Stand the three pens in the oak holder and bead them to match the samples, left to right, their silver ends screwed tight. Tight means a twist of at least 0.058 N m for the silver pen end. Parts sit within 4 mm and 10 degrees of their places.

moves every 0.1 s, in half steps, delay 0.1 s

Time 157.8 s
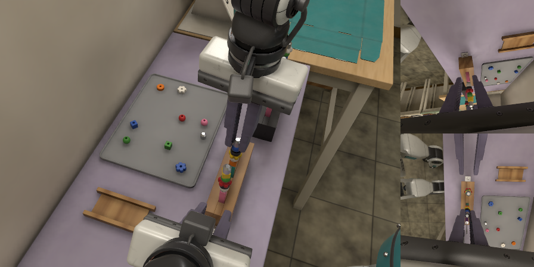C552 R518615333500600500415500553012e567543390 L508626308524571566406500534028e492550193

R500500500500606500500
R500500500500604500500e505484496
R500500500500604500500
R502500499500606500500
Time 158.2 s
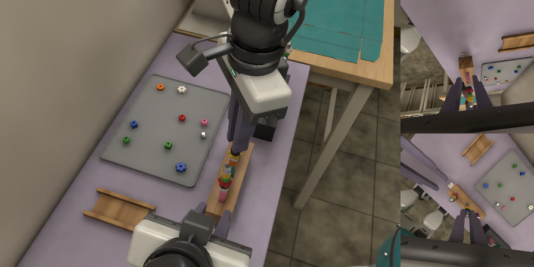C552 R517615333500600500479500598012e568540389 L508626308524571566406500534028e492550193

R502500499500606500500e507480494
R500498500500604500500
R500498500500604500500
R500500500500606500500
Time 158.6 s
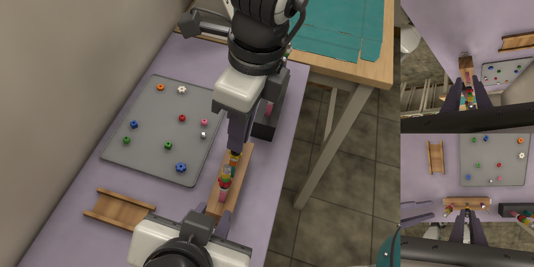C552 R518614333500600500556500583012e569536387 L508626308524571566406500534028e492550194

R500500500500606500500e503476489
R500500500500604500500
R500500500500604500500
R500500500500606500500e504478486
